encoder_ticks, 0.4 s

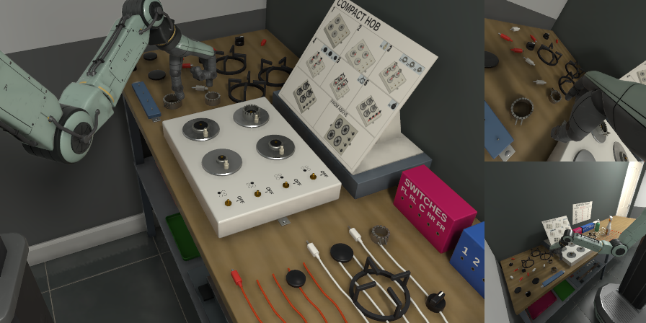R joints 29 26 86 -21 -80 24, 620 -364 898, -8 -5 -100, 55 -84 0, 48, tips 20 10 149, 20 103 150, 8 52 89, -13 48 80. Torso joints 677. Base. Camera -471 -314 1559, 76 -12 -64, -15 -99 1
2376,2338,3022,1814,1138,2321,48,20,10,149,20,103,150,8,52,89,-13,48,80,677,0,0,2048

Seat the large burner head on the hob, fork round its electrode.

2321,2376,2941,1712,1082,2562,48,20,10,149,20,103,150,8,52,90,-13,48,80,677,0,0,2048
